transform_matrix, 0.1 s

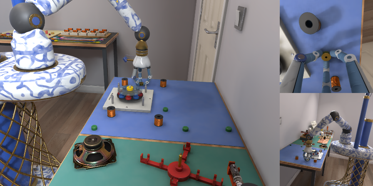R 438 295 17, 0 0 -100, 69 72 0, 23, tips 0 -21 147, 17 10 148, -16 10 147. Base. Camera 547 -768 471, -10 90 -44, 99 11 1
matrix: -0.720 0.694 -0.002 0.438 0.694 0.720 -0.004 0.295 -0.001 -0.004 -1.000 0.017; gripper: 0.023; thumb: 0.000 -0.021 0.147; index: 0.017 0.010 0.148; middle: -0.016 0.010 0.147
base: 0.000 0.000 0.000

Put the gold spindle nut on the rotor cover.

matrix: -0.726 0.688 -0.002 0.437 0.688 0.726 -0.004 0.293 -0.001 -0.004 -1.000 0.017; gripper: 0.007; thumb: 0.000 -0.011 0.142; index: 0.003 0.002 0.140; middle: -0.003 0.002 0.139
